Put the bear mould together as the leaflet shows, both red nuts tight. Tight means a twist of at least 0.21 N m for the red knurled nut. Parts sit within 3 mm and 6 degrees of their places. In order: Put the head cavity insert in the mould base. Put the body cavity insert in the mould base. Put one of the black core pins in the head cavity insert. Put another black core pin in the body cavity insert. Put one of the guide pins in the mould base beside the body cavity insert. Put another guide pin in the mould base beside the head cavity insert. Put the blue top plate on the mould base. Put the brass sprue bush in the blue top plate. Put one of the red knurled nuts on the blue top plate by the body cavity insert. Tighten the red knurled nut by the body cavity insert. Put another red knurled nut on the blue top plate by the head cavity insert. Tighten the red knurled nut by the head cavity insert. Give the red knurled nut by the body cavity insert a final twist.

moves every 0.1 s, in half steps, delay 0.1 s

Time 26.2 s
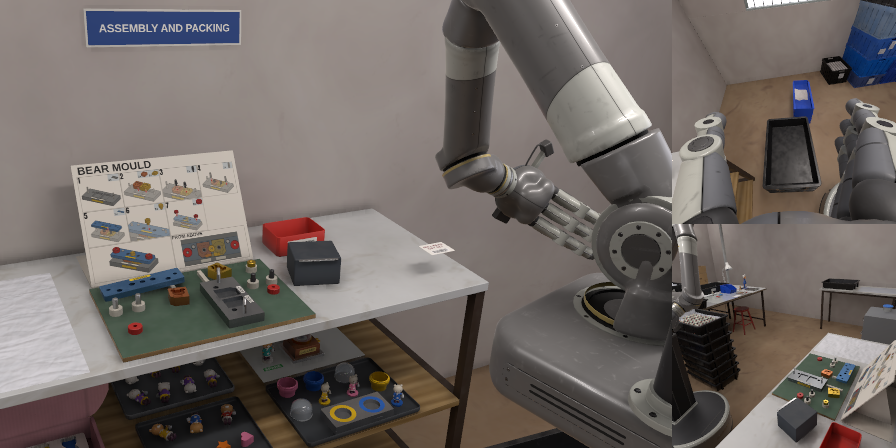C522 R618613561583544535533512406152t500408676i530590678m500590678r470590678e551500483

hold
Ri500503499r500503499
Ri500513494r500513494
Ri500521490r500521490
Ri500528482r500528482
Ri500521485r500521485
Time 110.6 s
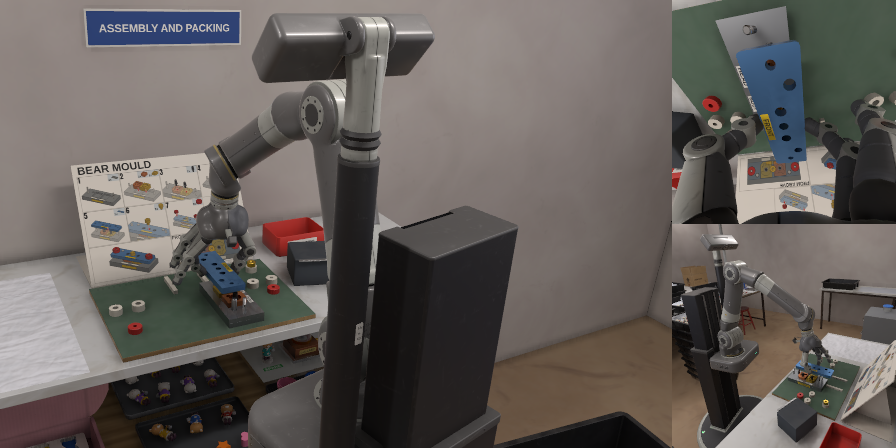C522 R445675609490598520404496471051t500461675i530596676m500536678r470595676e505562526

hold
R509500496
R519500490
R526500485500498498500
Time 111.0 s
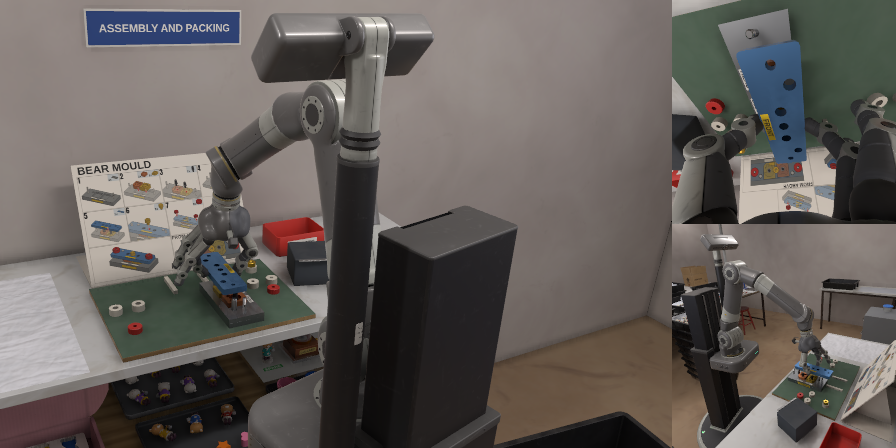C522 R446676608491598519404497471051t500461675i530596676m500536678r470595676e506561525

R526500485
R521502488
R514504493
R507502495
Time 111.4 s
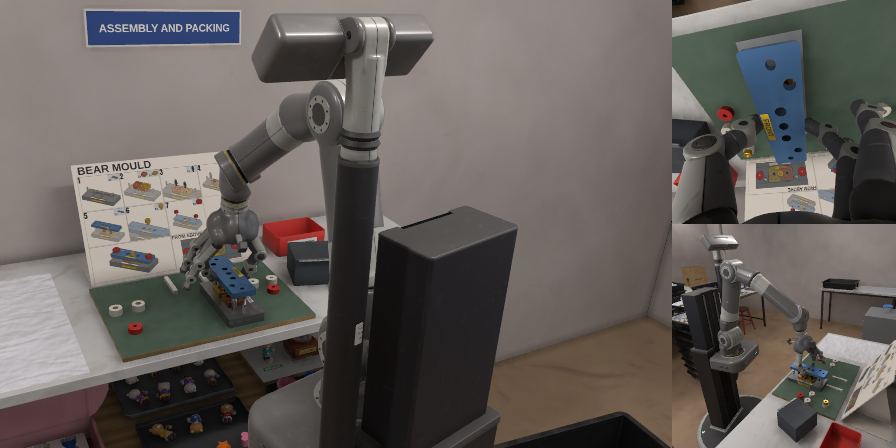C522 R451676606491598520405497470051t500461675i530596676m500536678r470595676e508560522

R502498498500498500500
hold
hold
R500498500
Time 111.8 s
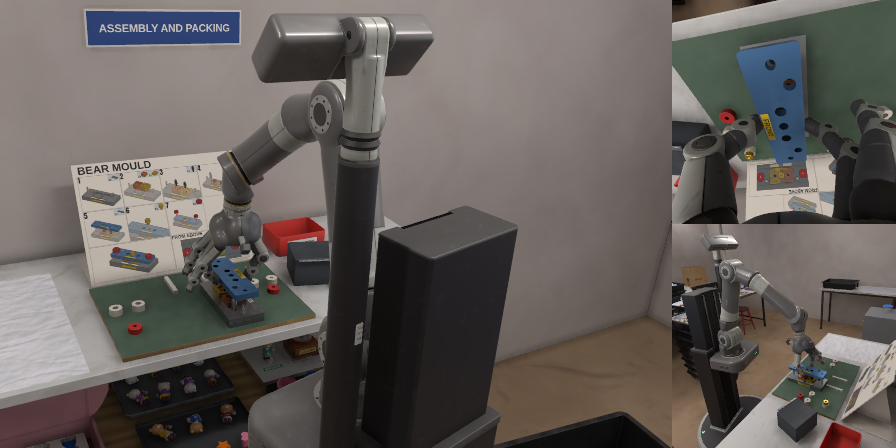C522 R452677605491598519405497469051t500461675i530596676m500536678r470595676e508560522

R500502500
R500508500
R500510500
R500508498
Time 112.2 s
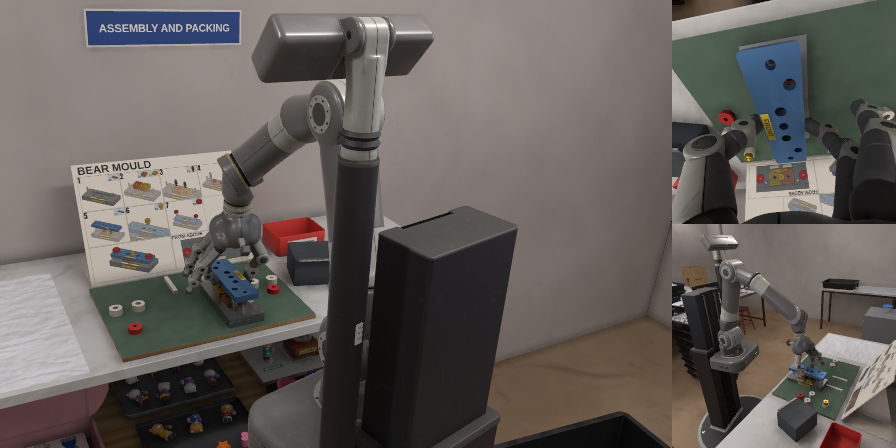C522 R452679606491598520405497469051t500461675i530596676m500536678r470595676e508561523

R500508498
R500510500
R500510500
R500508500
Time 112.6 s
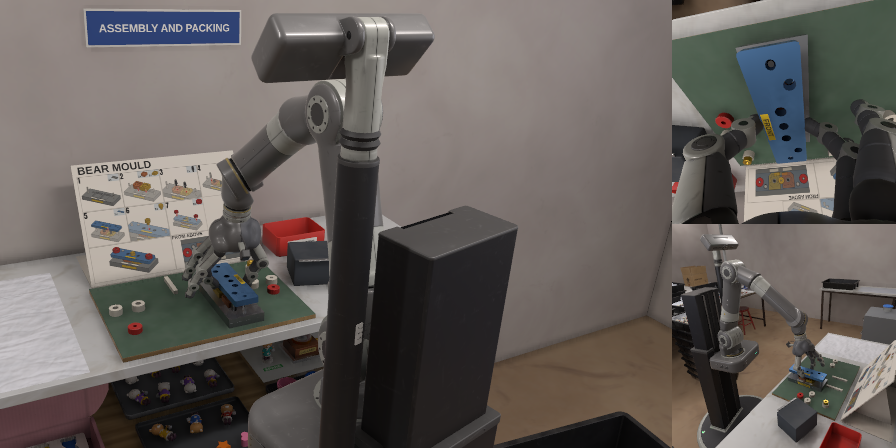C522 R452681606491598519405497469051t500461675i530596676m500536678r470595676e507561524

R500508498
R500510498
R500508500
R500508500
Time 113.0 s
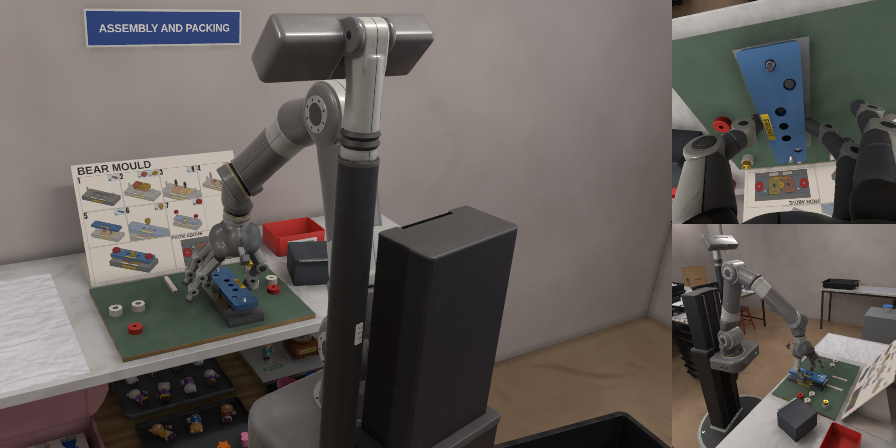C522 R452684605491598519405497469051t500461675i530596676m500536678r470595676e506561525

R502506500
hold
hold
Rt500521495i500499501m500468490r500499500
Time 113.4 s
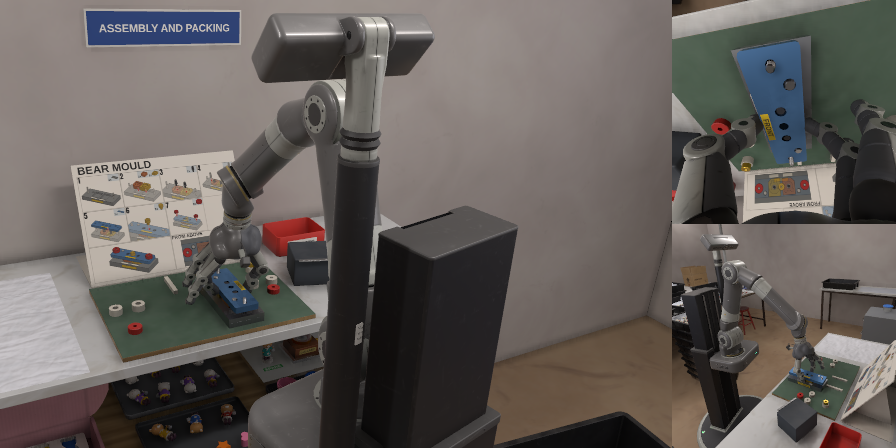C522 R452684605491598519405497469052t500461675i530595676m500536678r470594676e506561526

Rt500510498i500499500m500484496
Rt500499500i500500499m500500501r500501500
Rt500498500i500501500m500502500r500501500
Rt500497500i500501500m500502500
Rt500497500m500503500
Rt500494500i500509495m500506500r500509495
Rt500495500i500517490m500505500r500517491
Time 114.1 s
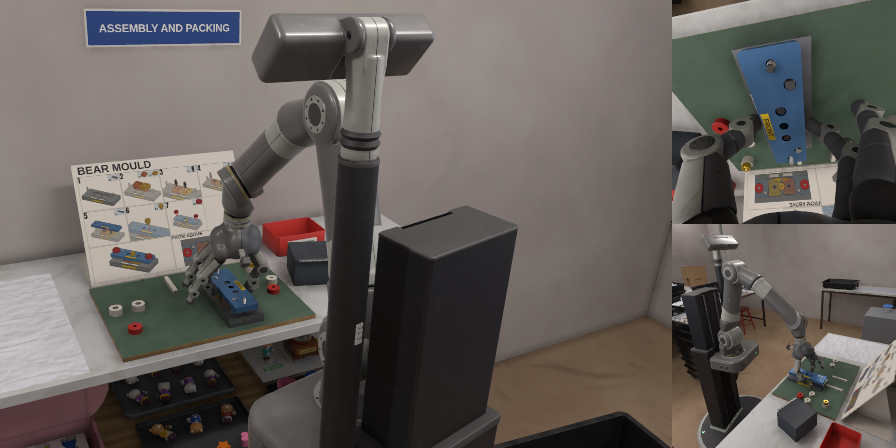C522 R452684605491598520405497469060t500457676i530597675m500540678r470597675e506561526

Rt500497500r500517490
R500498500i500516489r500516489
R500494500i500512491r500514490
R500488500i500510493r500511491
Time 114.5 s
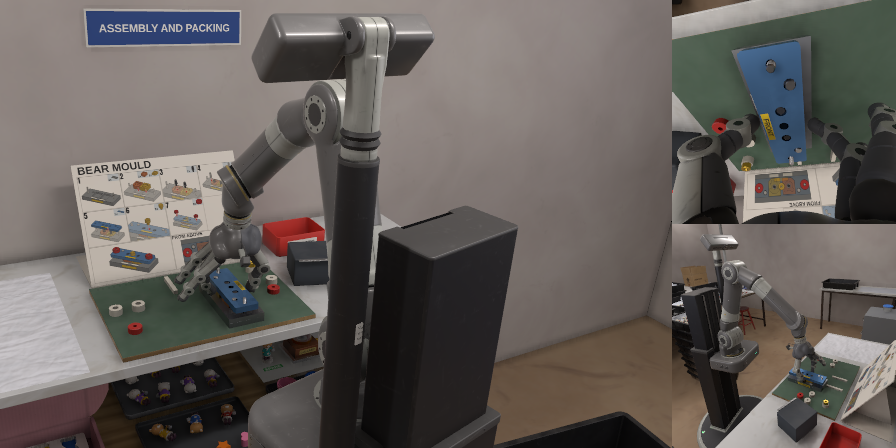C522 R452684605491598520405497469066t500454676i530616663m500544678r470617663e506561525

R500482500i500507495r500507494
R500478502t500504501i500505496m500496500r500504497
R501474515498500500500t500512501m500488500
R506472530494500499500t500512500m500488500
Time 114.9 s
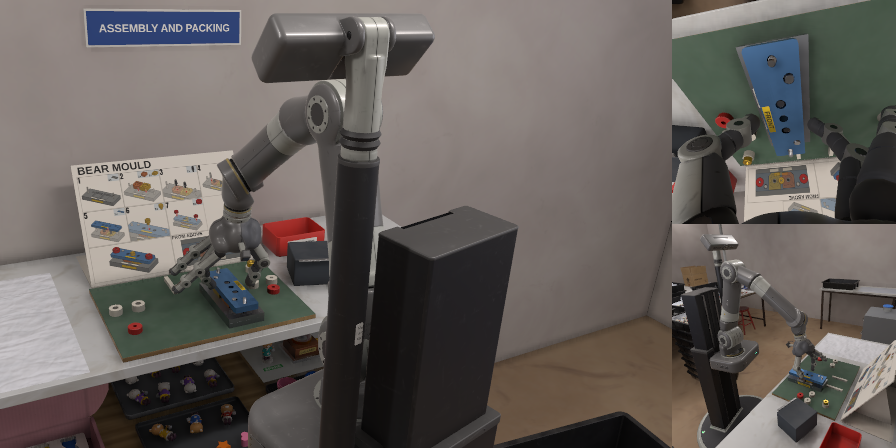C522 R452679607491598519405497469060t500457676i530624657m500541678r470625656e507561524

R509476553492500498500t500512500m500487500
R511482574490500498500t500504499m500495499r500499501
R513490595486500497500t500510497i500495504m500486496r500497503
R516498610484500497500t500502499i500499500m500497499r500499500
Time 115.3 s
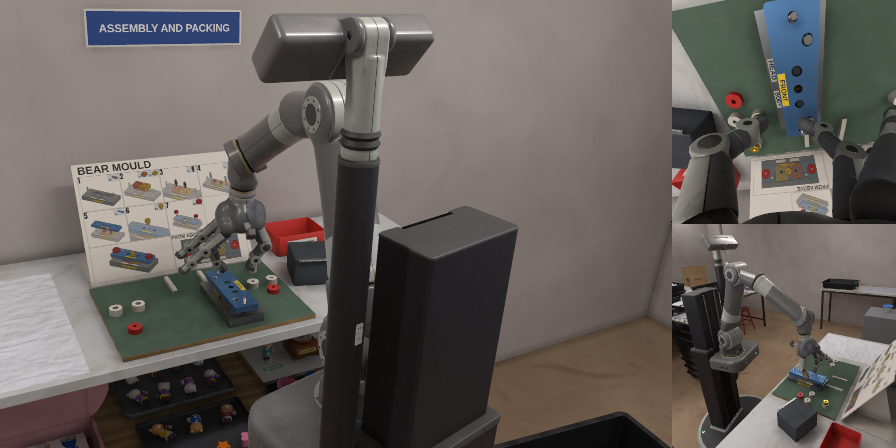C522 R454675622493599511405496469037t500468676i530624657m500528677r470625657e504565536

R515508612486500497500t500509498i500496503m500487497r500498502
R515516603488500498500t500500501i500503498m500503502r500502498
R513522584490500498500t500503500i500501500m500495499r500500501
R510524568492500498500t500498501i500502498m500506502r500501499
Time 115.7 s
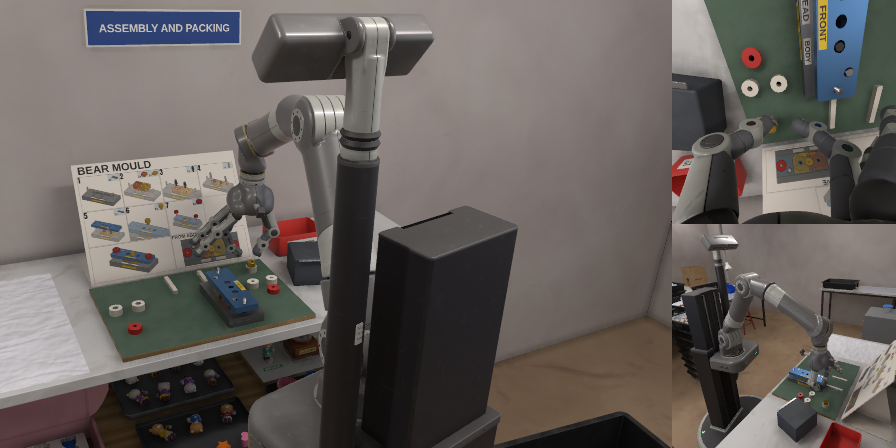C522 R457678644495600500405495469027t500472675i530624657m500523677r470624658e499577558

R507522546t500499501r500501499
R504520531500500500500i500501499
R503512515
hold
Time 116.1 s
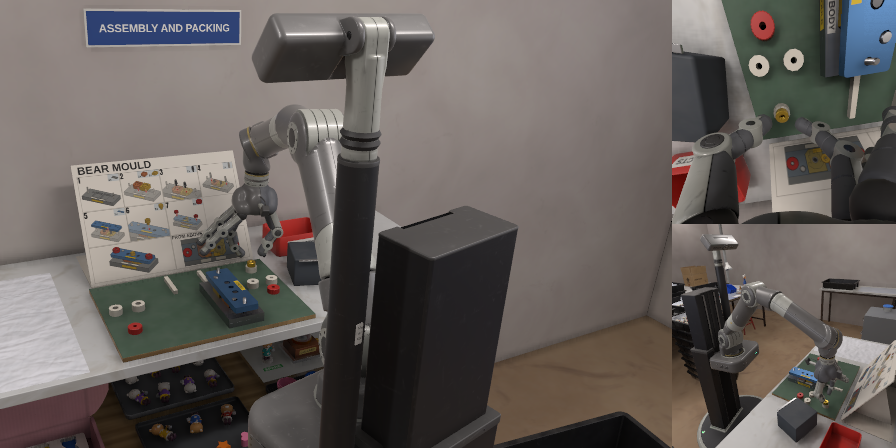C522 R458682652495600498405495470032t500471676i530625657m500526678r470625657e497583565

hold
hold
R498514500
R496528501500500498500
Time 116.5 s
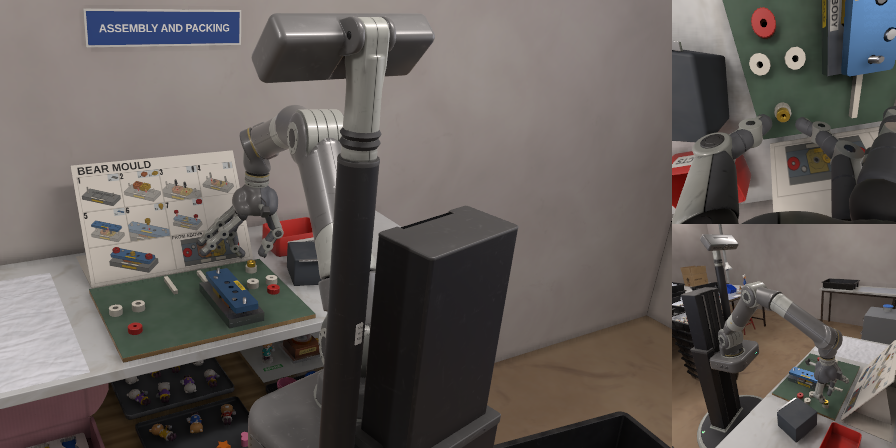C522 R458683651495600499405495470032t500471676i530625657m500526678r470625657e497583565

R498532502
R500528500t500504500m500496500
R502516500t500505500
R500508500m500495500
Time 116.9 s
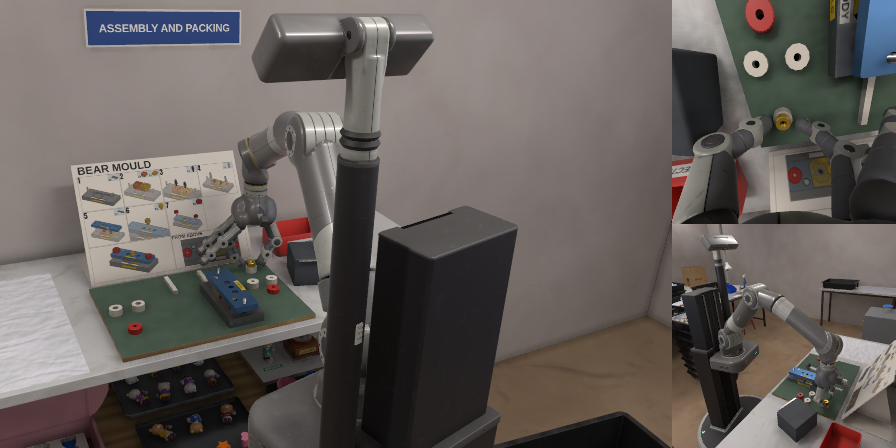C522 R458689652496600499405496470027t500473676i530625657m500524678r470625657e496585567

Rt500505500m500495500
Rt500505500m500496500
Rt500499500m500495500
Rt500499500m500499500
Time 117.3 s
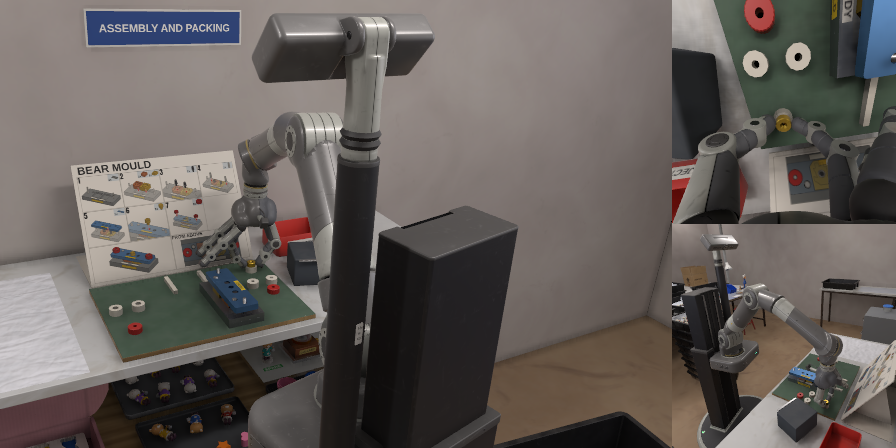C522 R458689652496600499405496470020t500476676i530625657m500520678r470625657e496585567

Rt500505498i500498502m500493497r500498502
Ri500495504r500497503
Rt500507498m500494498r500496503
Rm500494498r500496503
Rt500507498i500494504m500492498r500497502
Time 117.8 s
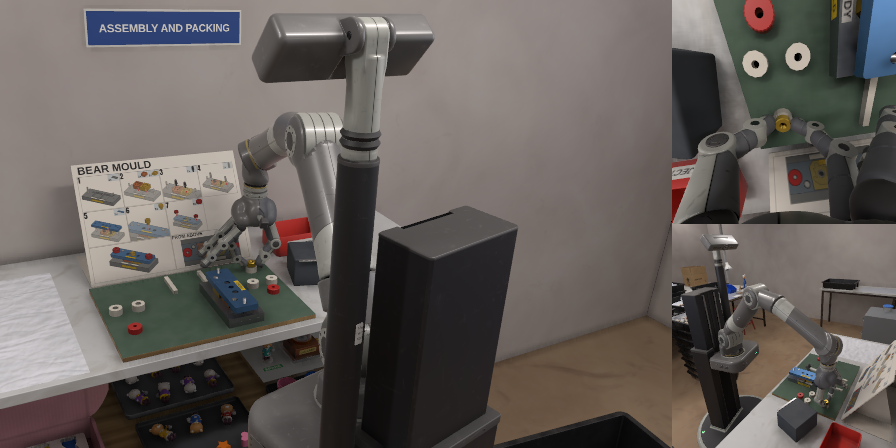C522 R458689652496600499405496469018t500477675i530620661m500518677r470621660e496585567

Rt500507498i500494505m500491497r500494505
Rt500508498i500494505m500489497r500493505
Rt500508497i500495504m500488496r500493505
Rt500509497i500495503m500487495
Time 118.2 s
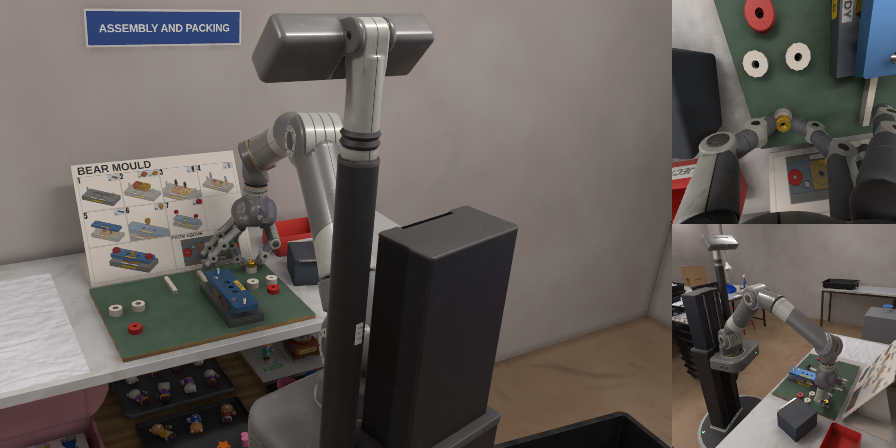C522 R458689652496600499405496470017t500478675i530614665m500518678r470614665e496585567

Rt500510496i500497502m500485494r500496502
Rt500511496i500497502m500484494r500496502
Rt500512496i500497502m500483493r500496503
hold
R500498500t500513495i500496502m500481492r500497502
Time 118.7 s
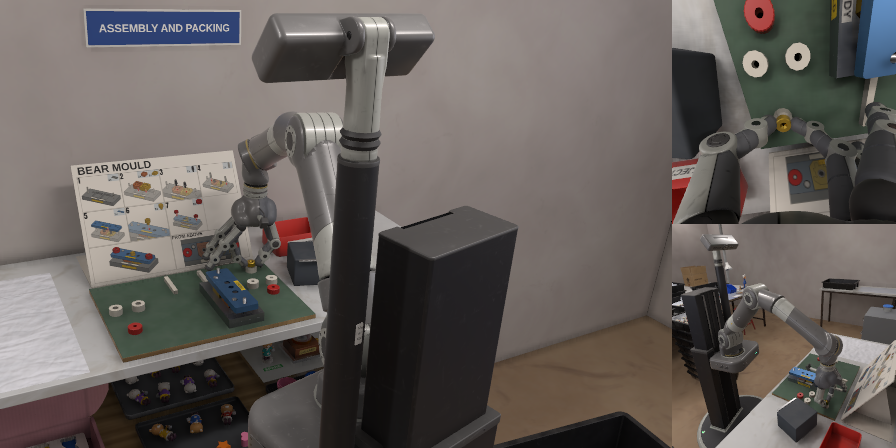C522 R458689652496600499405496469016t500479675i530609669m500518677r470609669e496585567

R500492500
R498484500t500514495i500496502m500479491r500496502
R500476500i500497502m500478490r500497502
R500470498t500515494i500497502m500477490r500497502
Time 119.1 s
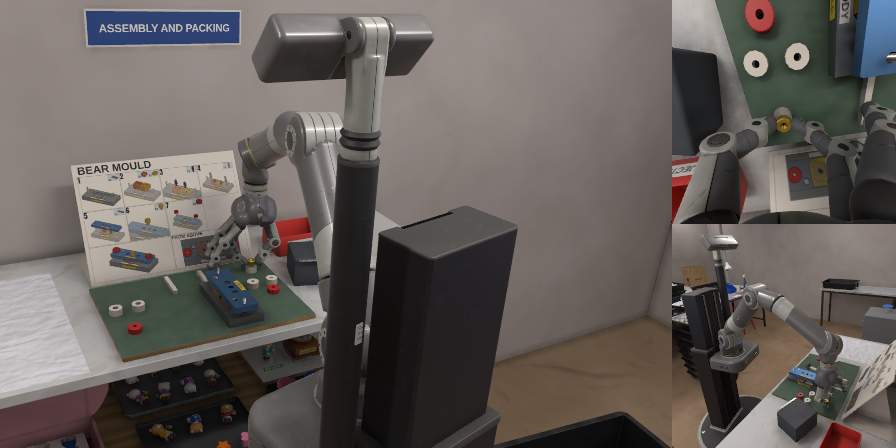C522 R458687652496600499405496470015t500479675i530605671m500518677r470605671e496584566

R500464492t500516494i500497502m500475489r500497502
R498460481i500497502r500496502
R495456458t500517493i500496502m500473488
R489454434t500518493m500472487r500496502
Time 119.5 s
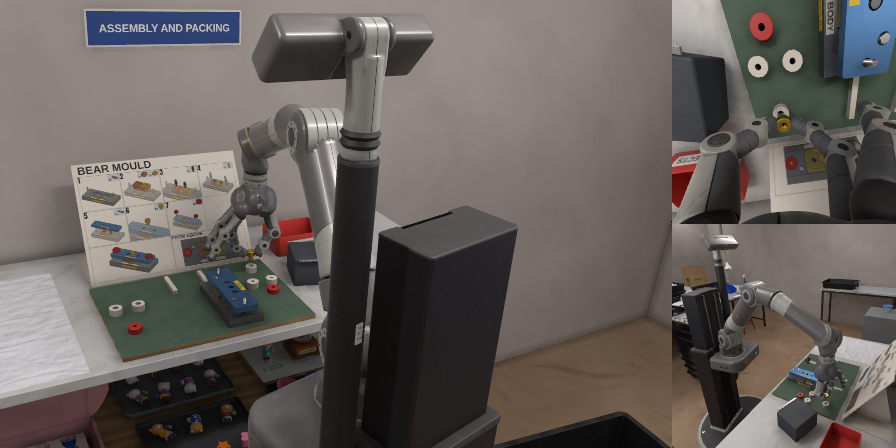C522 R458679649496600499405496469015t500479675i530602673m500518677r470601673e498580561

R485460409
R482474392t500519492i500497501m500470486r500496502
R483486388
R484496392i500497501r500497501
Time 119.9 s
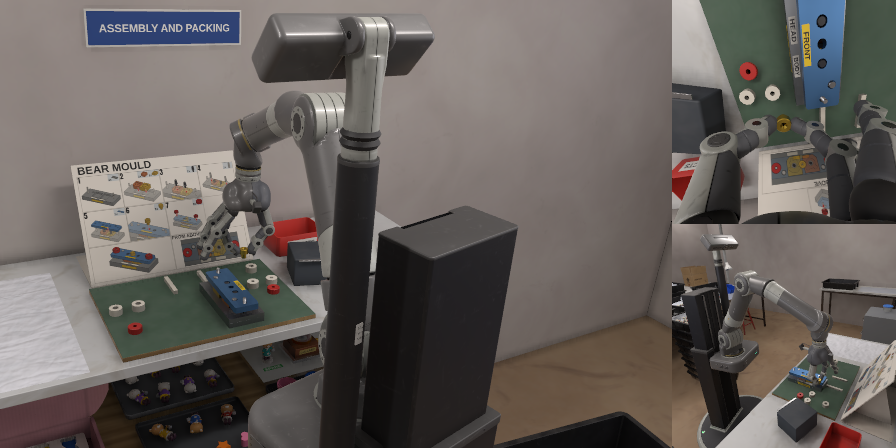C522 R454672628496600499405496469015t500480675i530598675m500518677r470598675e501568543

R489506408
R489510426
R492512449
R495512466
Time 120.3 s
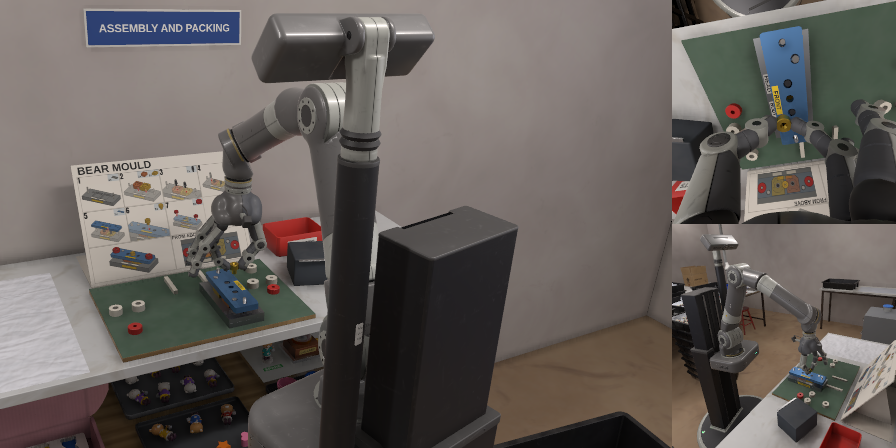C522 R452673609496600499405496469015t500480675i530596676m500518677r470595676e504564533

R497508483
hold
hold
hold
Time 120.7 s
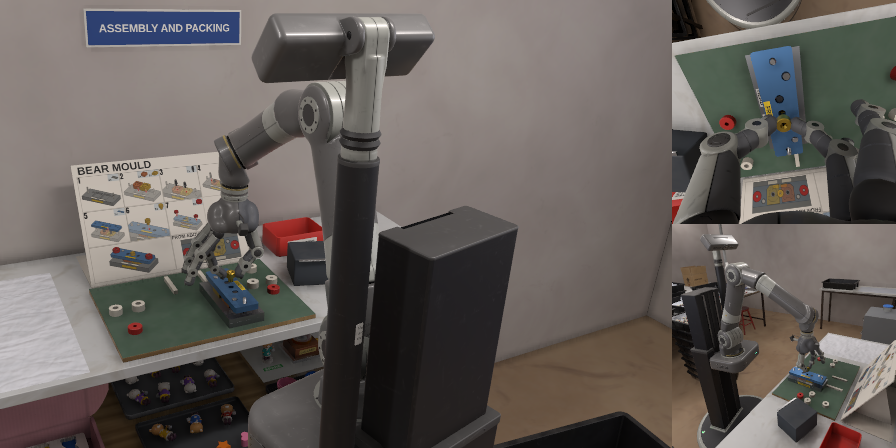C522 R451674606496600499405496469015t500480675i530596676m500518677r470595676e504564532

R502506500
R502514498500500502500
R502514500
R502510500
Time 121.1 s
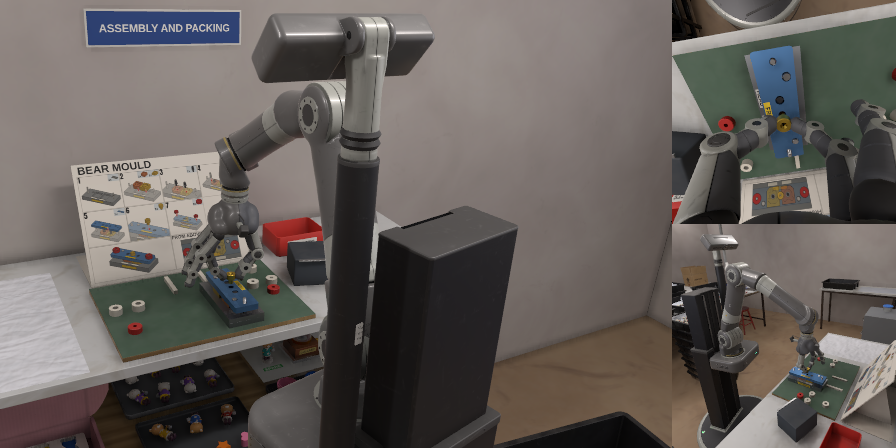C522 R452676606495600498405495470015t500479675i530596676m500518677r470595676e504564533

R500508500
R500508500
R500506500
R500506500
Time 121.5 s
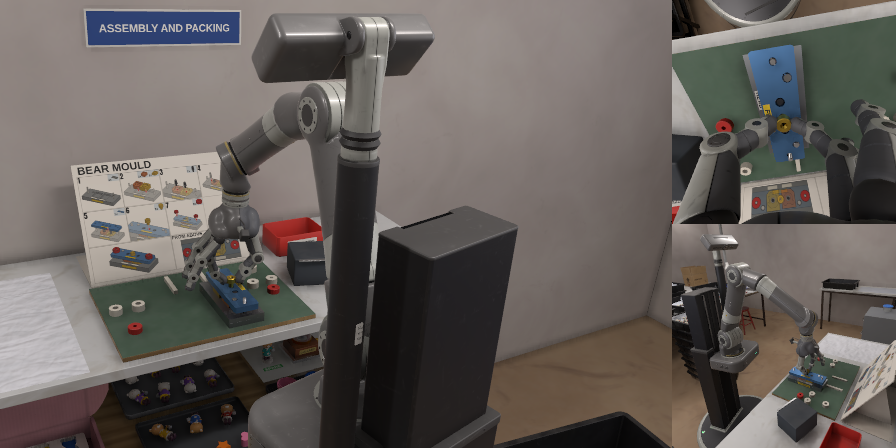C522 R452678606495600499405495469015t500479675i530596676m500518677r470595676e503564534

hold
hold
hold
Rt500510497m500484494
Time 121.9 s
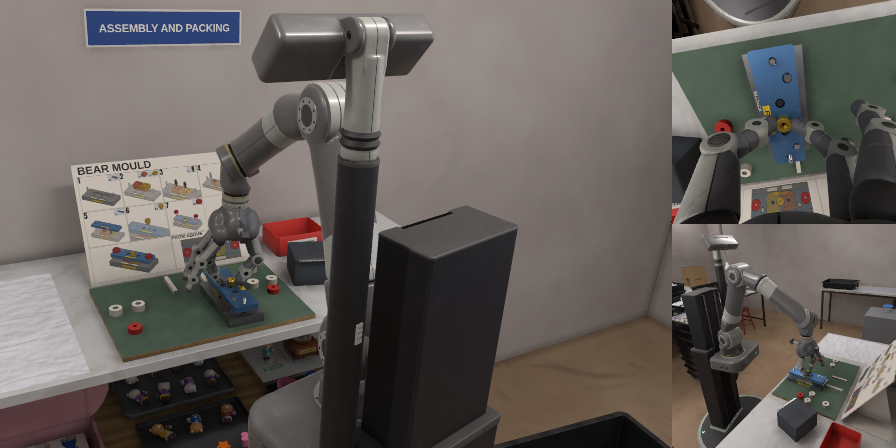C522 R452679606495600499405495470015t500479675i530596676m500518677r470595676e503564534

R500498500t500501500m500499500
Rt500498500m500501500
Rt500497500m500502500
Rt500496499m500503499
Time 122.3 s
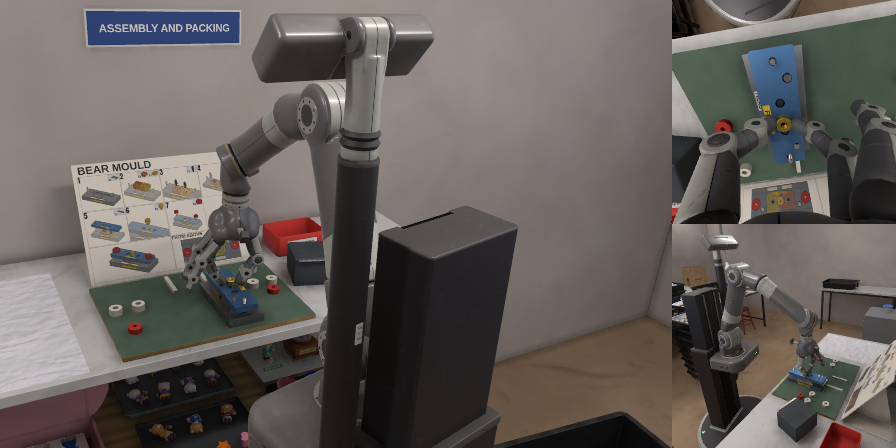C522 R452679606495600499405495469020t500477676i530596676m500520678r470595676e503564534

Rt500495500i500508496m500505500r500508496
Ri500518490m500505500r500516491
Ri500520488r500517491
R500498500i500519487r500516490
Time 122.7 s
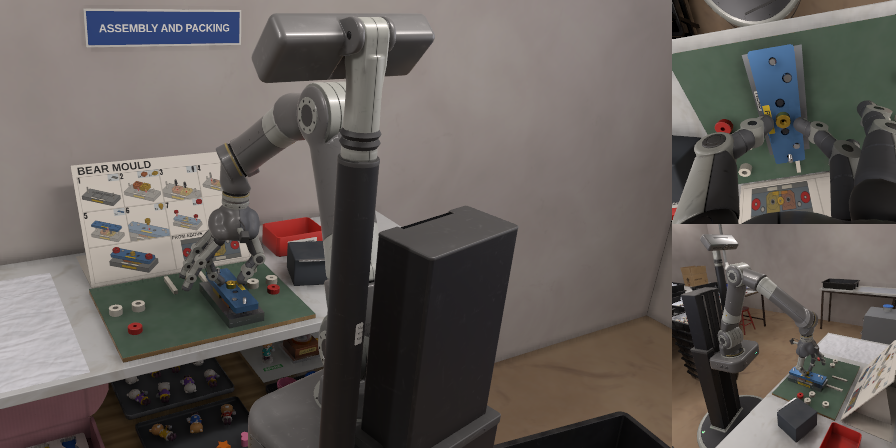C522 R451679606495600499405495469028t500473675i530610668m500525678r470608669e503564534

R500490500i500512491r500513491
R500482500i500508494r500511491
R502474498i500505496r500508493
R502470500i500504497r500505496
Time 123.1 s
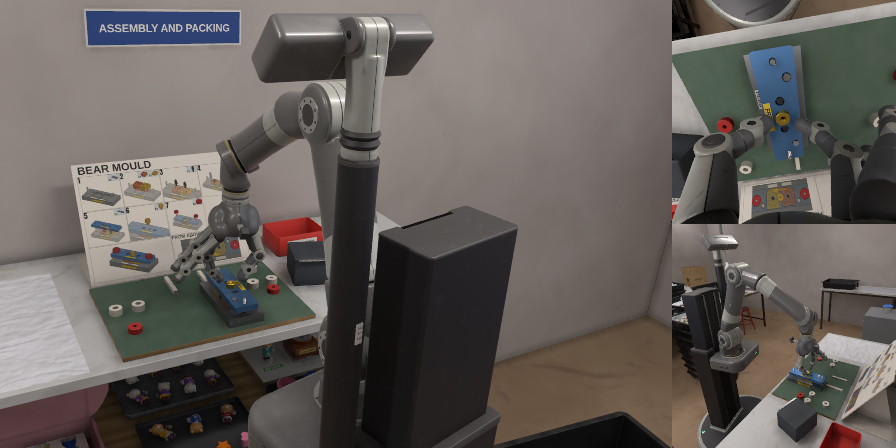C522 R452674606495600499405495470029t500473676i530623658m500525678r470623658e504563532

R500470500r500503498
R500476500
R500486500
hold
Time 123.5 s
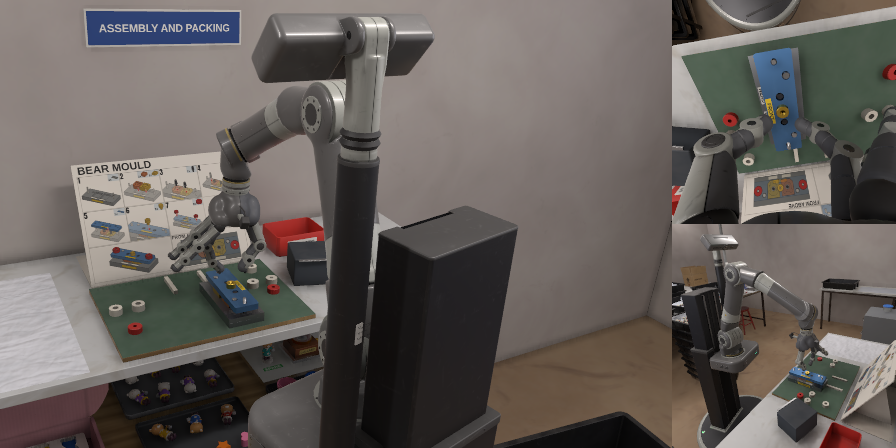C522 R452670606495600499405495469029t500473676i530625657m500525678r470625657e505563530

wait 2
Rm500501500
Rt500490504m500510503
Rt500469507m500530506
Rt500447504m500549504
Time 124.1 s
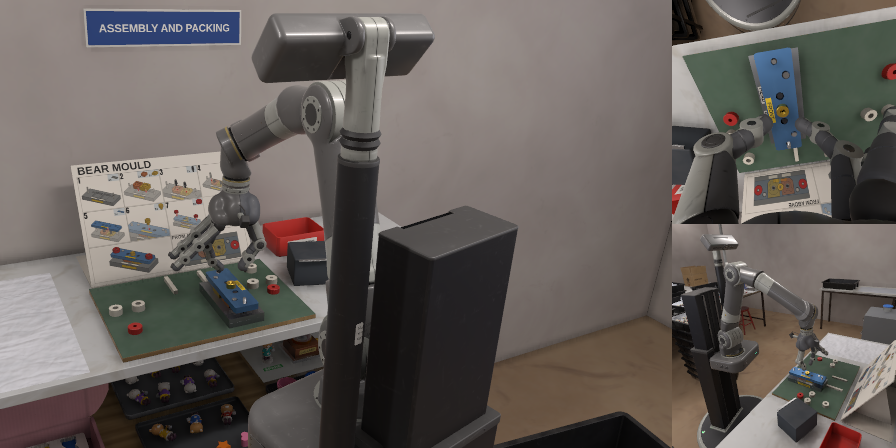C522 R452670606495600499405495469038t500469677i530625657m500530679r470624657e505563530

Rt500445498m500550498
Rt500458493m500539494
Rt500478494
Rt500489496
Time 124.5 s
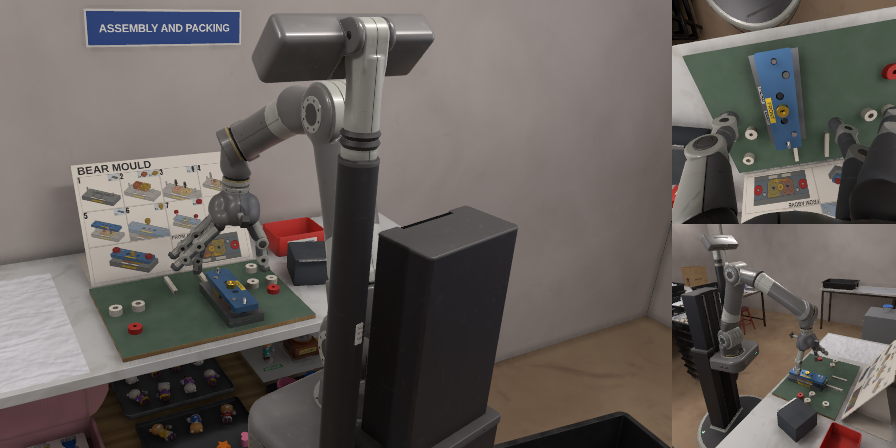C522 R452670606495600499405495469147t500414678i530625657m500584680r470624657e505563530

Rm500504499
R498498498t500501499m500496500
R490496492t500511499m500488500
R481492486
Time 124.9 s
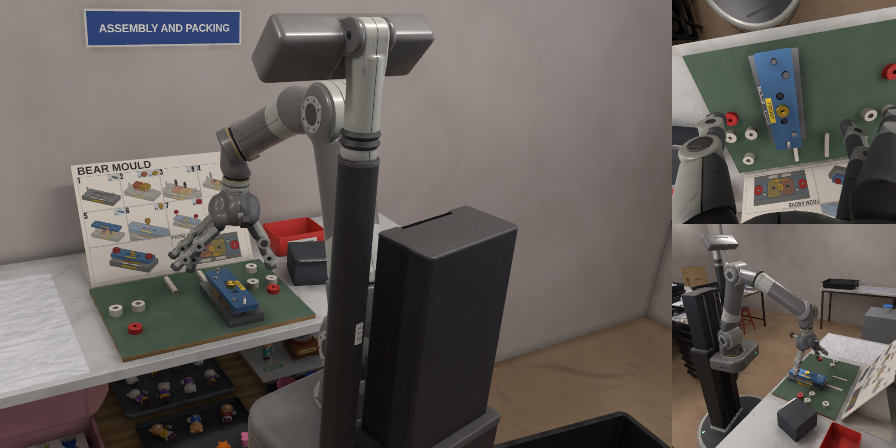C522 R451670605495600499405495470152t500410677i530625657m500587679r470624657e505563530

R473490482500498500500t500510499m500490499
R470490479500496500500t500508499m500490499
R468492477500496498500t500508500m500489500
R470494477500496498500t500507500m500488500
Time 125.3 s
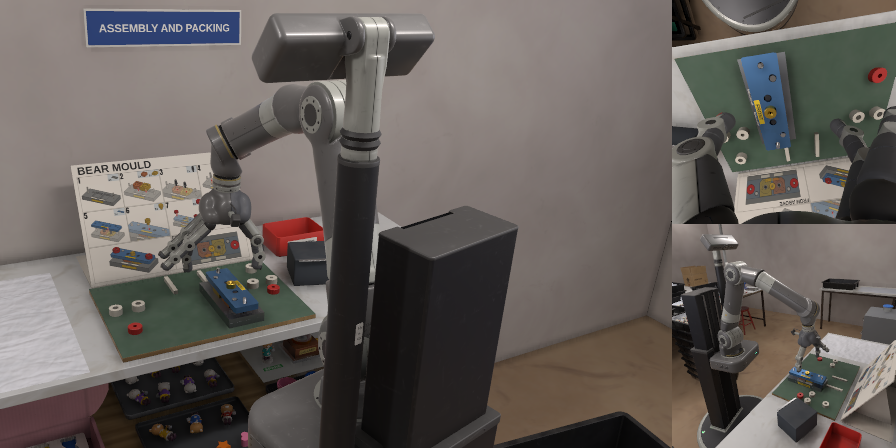C522 R444667601496600499405496468124t500424676i530625657m500571678r470624657e504563529

R470496477500496500500t500507500m500487500
R470496477500494500500t500507500m500488500
R468496477500494500500t500508500m500488500
R468500477500494500500t500508500m500488500
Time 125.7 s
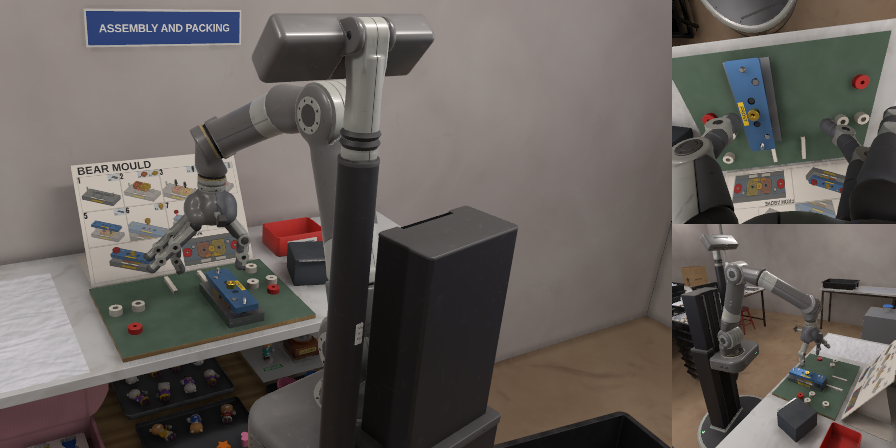C522 R439667596496600499407496464104t500430676i530625657m500558678r470624657e502563528

R470502479500494498500t500509500m500488497
R468502479500494498500t500509500m500488492
R468502477500494500500t500510500m500488486
R470504477500494500500t500510500m500488485
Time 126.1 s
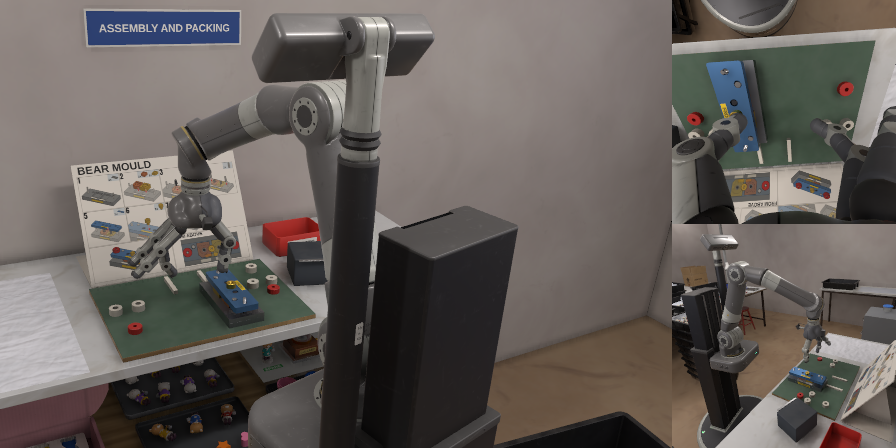C522 R431667591498600499408497460080t500439676i530625657m500542673r470624657e500563528

R470506477500494500500t500510500m500490490
R468508477500494500500t500509498m500497495
R470508477500494500500t500511490m500497498
R470510479500494498500t500512486
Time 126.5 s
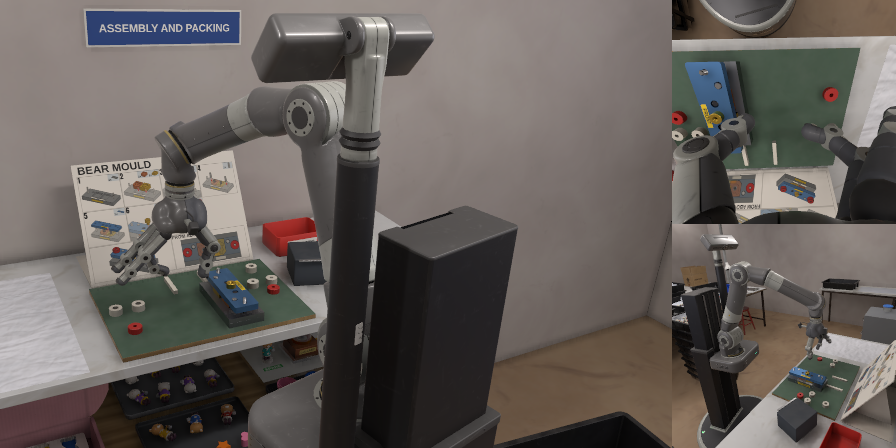C522 R425668586498600499410498456059t500450675i530625657m500532661r470624657e497564529

R472512480500494498500t500512484
R472514480500494500500t500510491
R472516480502494500500t500504501i500498502m500494498r500499501
R472518480502494500500t500495504i500499500m500500501r500500499
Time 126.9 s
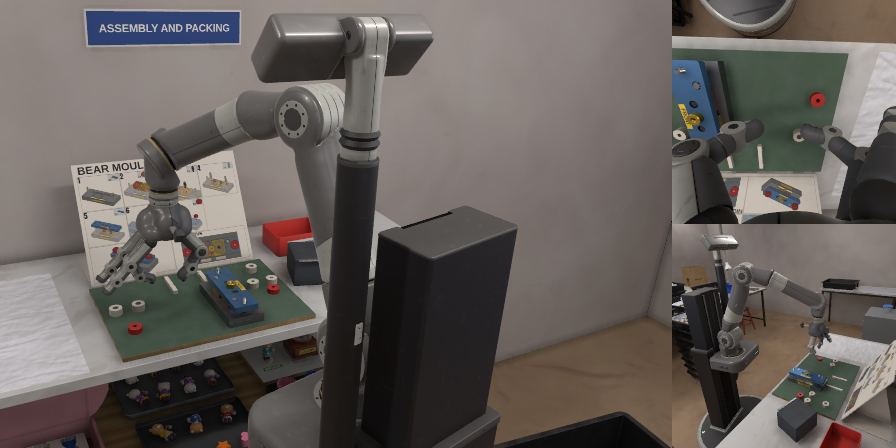C522 R418671582499600499412499452042t500465660i530625657m500531660r470624657e494565530

R474520480500494500500t500499499m500501501
R475522482500494500500t500501495m500503501
R475524482500494500500t500504495i500503497
R477526483500496500500t500501499m500497499
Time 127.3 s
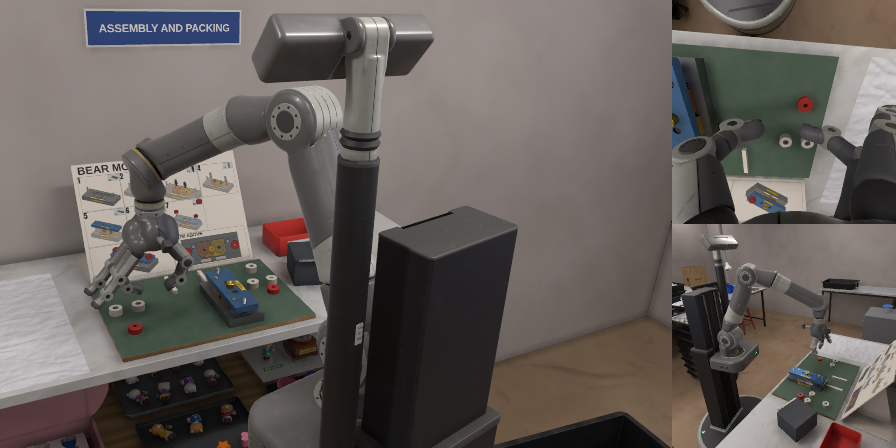C522 R412676577499600500415499448043t500464659i530619662m500530660r470620661e490567531

R481528486500496500500t500504499i500502498m500490496r500502498
R481528486t500502500i500505496m500501500r500505496
R483530486500498500500m500503501
R484532486500498500500i500505496r500505496
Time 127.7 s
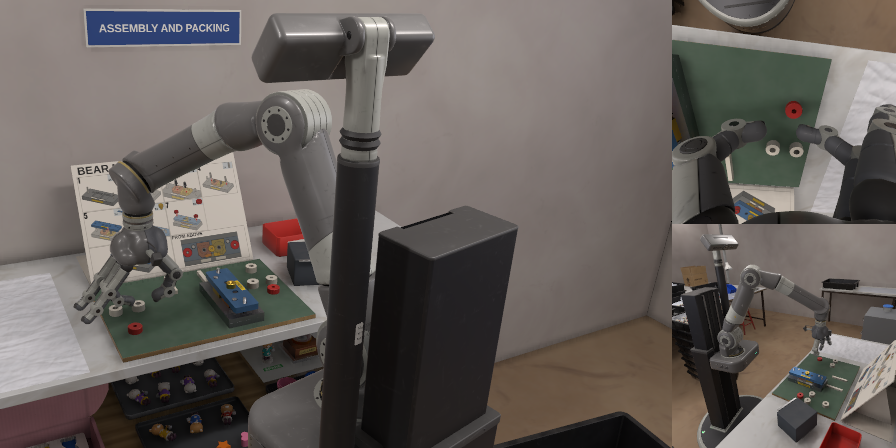C522 R408682574500600500416500446036t500467658i530620661m500526659r470619662e485569533

R488532489502498500500i500504496r500504496
R490528492
R493516496
Ri500501499
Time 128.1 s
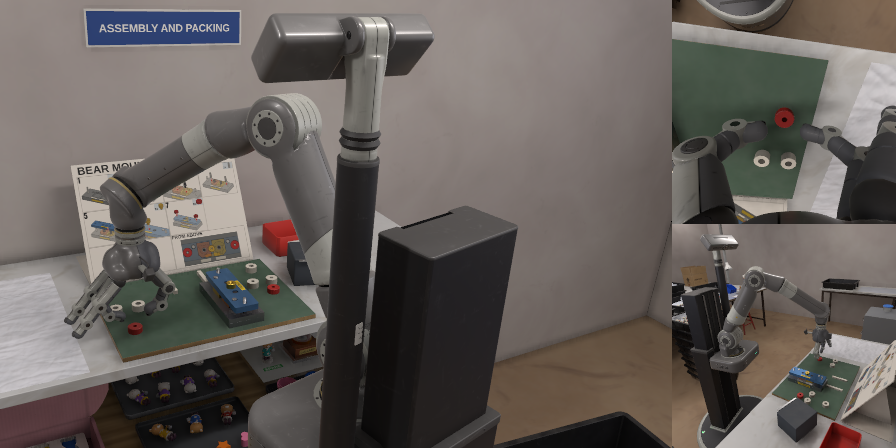C522 R405689572500600500417500445040t500467658i530624657m500530660r470624658e482571535

hold
hold
R500514500498498500500
R500528502
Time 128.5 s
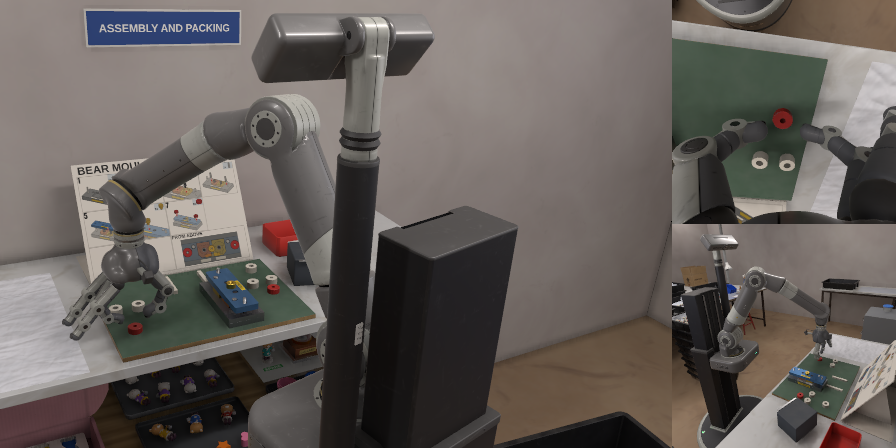C522 R405690572500600500417500444040t500467658i530625657m500530660r470625657e482571535

R500532502
R502526500t500505500m500496500
R502518500t500506500m500495500
Rm500495500
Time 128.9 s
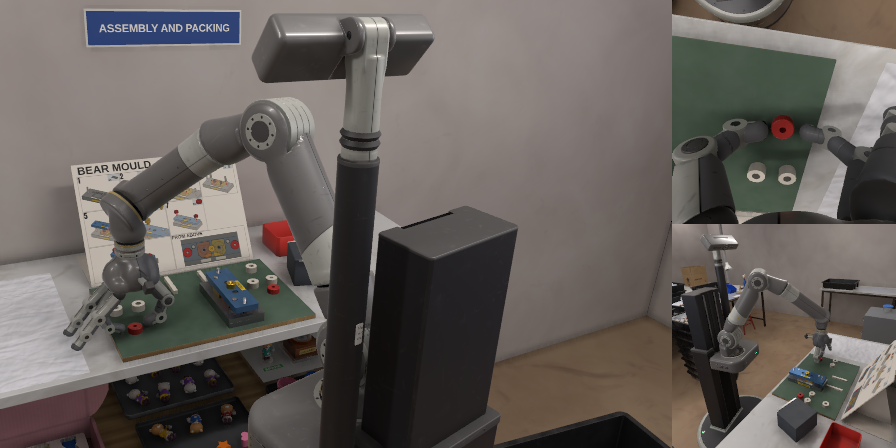C522 R405696572500600499417500444034t500470658i530625657m500528660r470625657e480573537

R500502500m500495500
Rt500503500m500495500
Rm500495500
Rt500499499m500499499
Rt500500499i500497503m500497498r500497503
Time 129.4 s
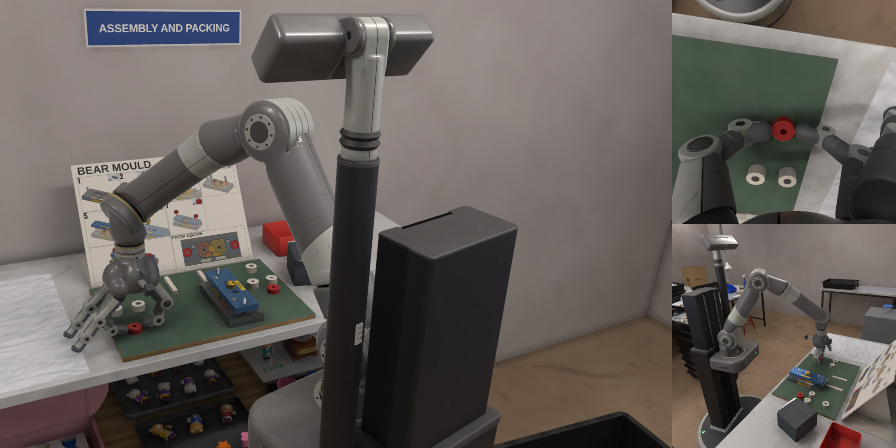C522 R405696572500600500417500444027t500473658i530625657m500523661r470625657e480573537

Rt500502498i500493506m500494497r500493506
Rt500503498i500493506m500493497r500493506
Rt500505498i500492506m500493498r500492506
R500498500t500505498i500492506m500493498r500492506
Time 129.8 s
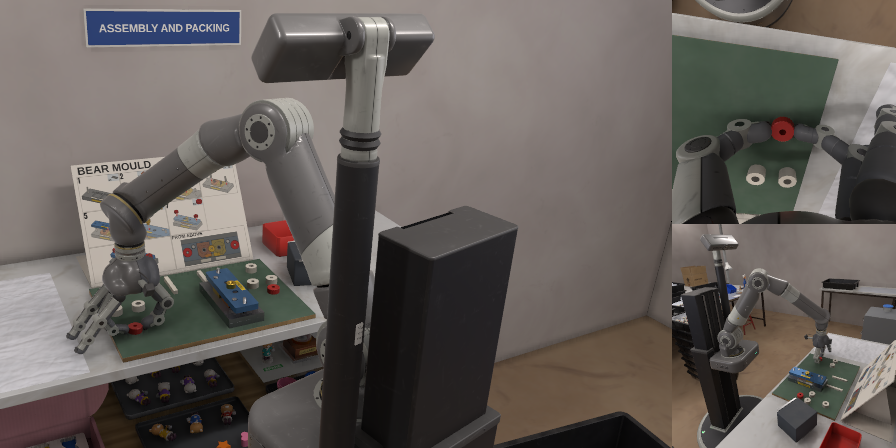C522 R405696572500600500417500444026t500473657i530618663m500522659r470618663e480573537

R500488500i500492506r500492506
R502476500i500492505r500492505
R505466505t500505498i500492505m500493497r500492505
R508460512500496500500i500492505r500492505
